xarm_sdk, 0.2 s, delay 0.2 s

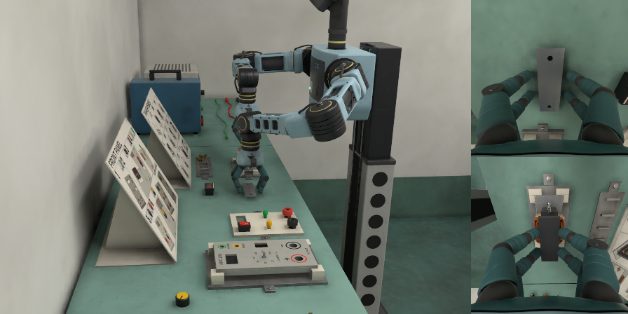R 364 2 121, 0 0 -100, 100 0 0, 24, tips 19 -20 130, 19 20 131, -19 20 131, -19 -20 131. L 379 224 17, 0 0 -100, 100 -1 0, 50, tips 19 33 131, 19 -34 131, -19 -33 131, -19 33 131. Base. Camera 581 1778 635, -9 -95 -31, -100 10 1
right.set_servo_cartesian([364.0, 2.1, 120.6, 179.9, -0.1, 89.7])
right.set_gripper_position(183)
right.move_thumb(18.6, -20.3, 130.5)
right.move_index(18.6, 20.0, 130.5)
right.move_middle(-18.6, 20.4, 131.1)
right.move_ring(-18.6, -20.3, 131.2)
left.set_servo_cartesian([379.3, 223.7, 16.8, 179.8, 0.0, 89.6])
left.set_gripper_position(382)
left.move_thumb(18.6, 32.9, 131.0)
left.move_index(18.6, -33.5, 131.2)
left.move_middle(-18.6, -33.0, 131.2)
left.move_ring(-18.6, 32.6, 131.1)
base.move(0.0, 0.0, 0.0)

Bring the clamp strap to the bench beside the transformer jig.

right.set_servo_cartesian([364.3, 3.9, 114.1, 179.9, -0.1, 89.7])
right.set_gripper_position(70)
right.move_thumb(18.6, -7.6, 125.9)
right.move_index(18.6, -2.9, 120.5)
right.move_middle(-18.6, 2.5, 125.0)
right.move_ring(-18.6, -1.5, 124.4)
left.set_servo_cartesian([379.2, 223.7, 16.8, 179.8, 0.0, 89.6])
left.set_gripper_position(383)
left.move_index(18.6, -33.2, 131.2)
left.move_middle(-18.6, -32.8, 131.5)
left.move_ring(-18.6, 32.8, 131.1)
base.move(0.0, -0.2, 0.0)
